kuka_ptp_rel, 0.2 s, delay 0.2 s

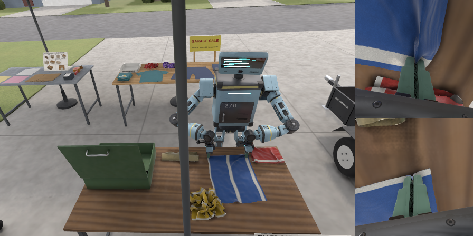R joints 42 50 -63 118 -129 88 -30, 322 -232 24, -1 1 -100, -100 -1 1, 2. L joints 66 26 -93 110 -124 85 -4, 315 68 24, -1 0 -100, -100 1 1, 3. Torso joints 510. Base. Camera 1601 -368 1265, -83 -6 -56, -5 100 -5

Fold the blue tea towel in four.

R: PTP_REL {A1 0.09, A2 0.13, A3 0.15, A4 0.30, A5 0.20, A6 0.23, A7 0.09}
R: GRIP(0.0)
L: PTP_REL {A1 0.09, A2 0.00, A3 0.11, A4 0.40, A5 0.11, A6 0.30, A7 0.28}
L: GRIP(2.5)
